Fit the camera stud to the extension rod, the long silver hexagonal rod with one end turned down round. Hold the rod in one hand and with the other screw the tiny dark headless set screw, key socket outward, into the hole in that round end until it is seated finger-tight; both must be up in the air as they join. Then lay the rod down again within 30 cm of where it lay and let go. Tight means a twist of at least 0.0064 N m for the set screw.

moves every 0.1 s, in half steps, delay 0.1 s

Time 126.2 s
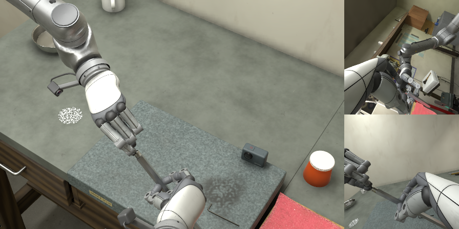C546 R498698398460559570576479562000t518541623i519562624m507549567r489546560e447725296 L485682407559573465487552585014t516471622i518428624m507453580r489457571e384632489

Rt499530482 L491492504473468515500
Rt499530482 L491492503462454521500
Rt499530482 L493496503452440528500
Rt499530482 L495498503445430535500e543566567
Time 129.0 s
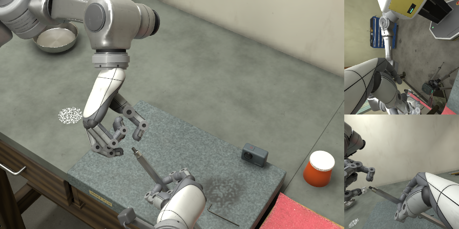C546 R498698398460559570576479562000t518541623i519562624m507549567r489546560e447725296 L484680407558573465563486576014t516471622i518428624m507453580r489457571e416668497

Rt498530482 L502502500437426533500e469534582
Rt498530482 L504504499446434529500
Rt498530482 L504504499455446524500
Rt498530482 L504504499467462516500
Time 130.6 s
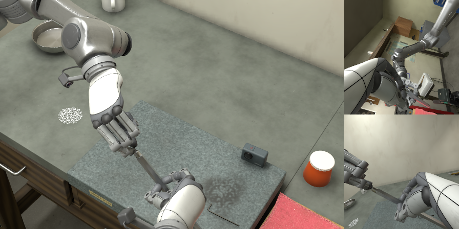C546 R498698399460559570576479562000t518541623i519562624m507549567r489546560e447725296 L485682407559573464508539592003t517463622i518435624m507453580r489457571e407672513

Rt498530482 Lt501495500i501505500
Rt498530482 Lt501495500i501506500
Rt498530482 Lt501495500i501506500
Rt498530482 Lt500499499i500501499
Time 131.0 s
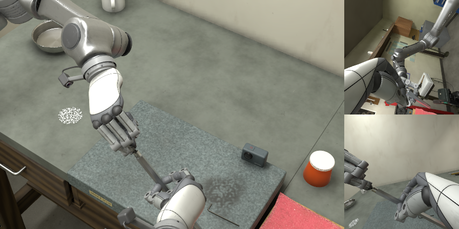C546 R498698398460559570576479562000t518541623i519562624m507549567r489546560e447725296 L485682407559573464508539592000t518458622i519441624m507453580r489457571e407672513

Rt498530482 Lt500497498i500503497r500500499
Rt498530482 Lt501495498i501504497m500500497r500500497
Rt498530482 L498500502502502498500t500495499
Rt498530482 L498500502505506497500t500496499m500500496r500500497
Rt498530482 L498500500512514492500m500500497r500499497
Rt498530482 L498498500518524489500m500500497
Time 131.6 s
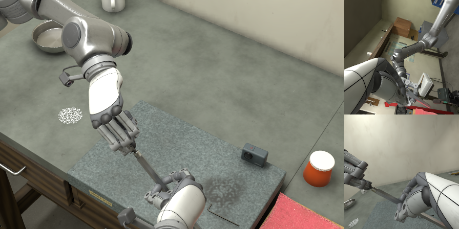C546 R498698398460559570576479562000t518541623i519562624m507549567r489546560e447725296 L485682407559573464511536592000t518457622i520442623m507453576r489457567e408672512

Rt498530482 L498498500527534485500r500499498
Rt498530482 L498500498534542480500
Rt498530482 L498498498542552473500
Rt498530482 L498498498548560470500
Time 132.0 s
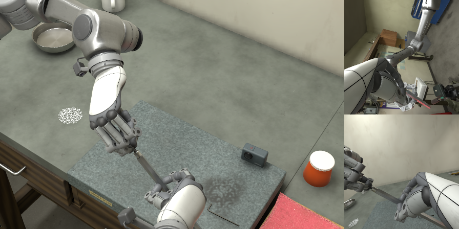C546 R498698399460559570576479562000t518541623i519562624m507549567r489546560e447725296 L485682407559573464538514591000t518457622i520442623m507453574r489455565e414673505

Rt498530482 L498500500552564469500
Rt498530482 L496500497555564467500
Rt498530482 L496500497555564467500
Rt498530482 L496498499555564467500
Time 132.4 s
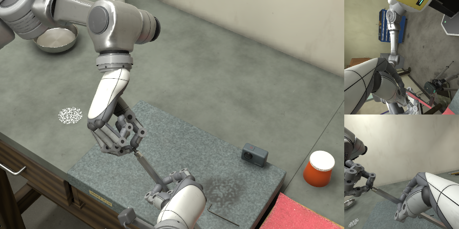C546 R498698398460559570576479562000t518541623i519562624m507549567r489546560e447725296 L485682407559572464573472562000t518457622i520442623m507453573r489455565e419666489

Rt498530482 L496498499555564467500
Rt498530482 L496500499555564467500
Rt498530482 L496500499555564467500
Rt498530482 L496500501555564467500
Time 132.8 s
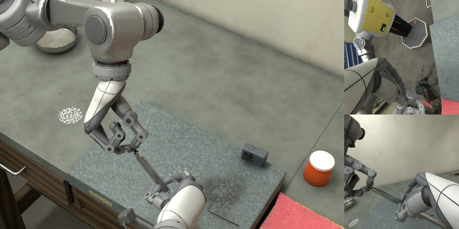C546 R498698398460559570576479562000t518541623i519562624m507549567r489546560e447725296 L485682406559572463579440508000t518457622i520442623m507453573r489455565e418659475

Rt498530482 L496500501555564467500
Rt498530482 L496500501555564467500
Rt498530482 L498498500555564467500
Rt498530482 L498500500555564467500e473462483
